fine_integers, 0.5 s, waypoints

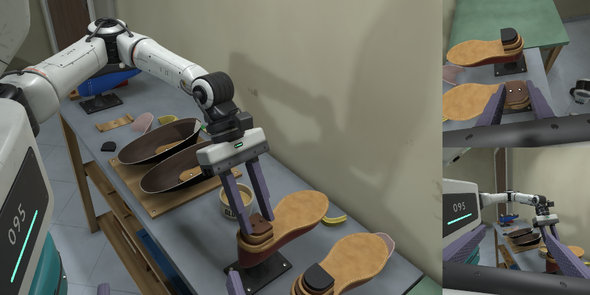R 315 -71 1153, -12 99 -7, 99 11 -13, 128. L 471 168 980, 30 -51 -81, -87 -50 0, 44. Camera 327 -296 1522, 12 78 -61, 99 -12 4
31483,-7082,115273,-12400,-12196,-9944,12800,47097,16845,98047,23593,-13636,7718,4352

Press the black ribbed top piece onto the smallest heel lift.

31494,-7074,115274,-12402,-12193,-9942,12800,47063,16969,98221,23592,-13659,7713,5753
